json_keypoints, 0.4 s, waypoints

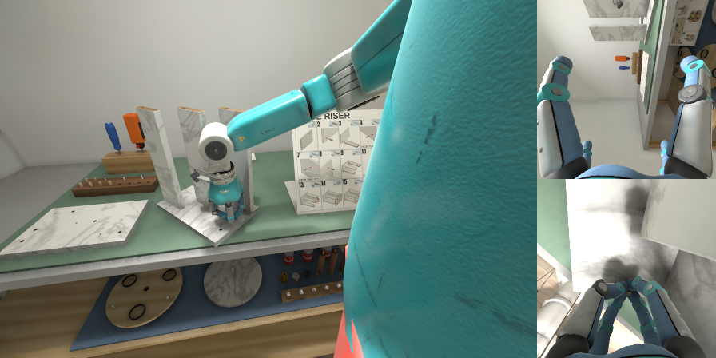R 423 -381 43, 3 -8 -100, -65 -76 5, 0, tips 0 -4 121, 8 0 123, 0 9 123, -5 0 121. L 416 70 113, 70 -72 2, -49 -51 -71, 126, tips 0 86 115, 86 0 115, 0 -86 115, -86 0 115. Base. Head -59 30. Camera 121 -76 400, 44 -74 -50, -86 -51 0
{"right": {"points": [419.7, -370.8, 162.2, 429.6, -373.3, 42.2, 416.7, -388.6, 43.1], "thumb": [0.0, -4.2, 120.9], "index": [7.5, 0.0, 122.7], "middle": [0.0, 9.2, 122.9], "ring": [-5.2, 0.0, 120.7]}, "left": {"points": [331.9, 155.4, 110.0, 379.6, 32.6, 61.2, 451.7, 106.4, 164.6], "thumb": [0.0, 86.0, 114.6], "index": [86.0, 0.0, 114.7], "middle": [0.0, -86.0, 115.1], "ring": [-85.9, 0.0, 115.1]}, "base": [0.0, 0.0, 0.000], "head": [-1.031, 0.525]}

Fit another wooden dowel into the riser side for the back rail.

{"right": {"points": [419.3, -372.8, 151.1, 428.7, -375.2, 31.1, 415.8, -390.5, 32.0], "thumb": [0.0, 27.4, 87.5], "index": [-35.7, 0.0, 64.5], "middle": [1.0, -35.6, 64.8], "ring": [35.0, 0.0, 67.7]}, "left": {"points": [333.1, 154.8, 109.8, 380.6, 32.1, 60.6, 452.7, 105.3, 164.4], "thumb": [0.0, 86.2, 114.6], "index": [86.1, 0.0, 114.6], "middle": [0.0, -86.5, 114.2], "ring": [-86.2, 0.0, 114.8]}, "base": [-0.1, 0.0, 0.000]}
